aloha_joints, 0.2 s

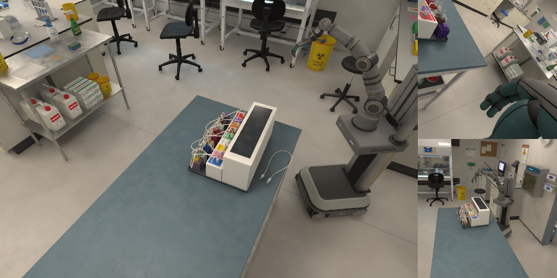R joints 42 26 -16 50 33 78 -44, 437 -342 1191, 0 0 -100, 99 -17 0, 41, tips 12 13 104, 20 66 105, 5 66 105. Torso joints 525. Base. Camera 1121 1077 1977, -5 -69 -72, -100 8 -1
[0.731, 0.451, -0.277, 0.874, 0.569, 1.365, -0.769, 0.50, 0.012, 0.013, 0.104, 0.020, 0.066, 0.105, 0.005, 0.066, 0.105, 0.525, 0.000, 0.000, 0.000]

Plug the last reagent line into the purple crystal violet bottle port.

[0.730, 0.453, -0.277, 0.872, 0.568, 1.365, -0.768, 0.50, 0.012, 0.013, 0.104, 0.020, 0.066, 0.105, 0.005, 0.065, 0.105, 0.525, 0.004, 0.057, -0.123]
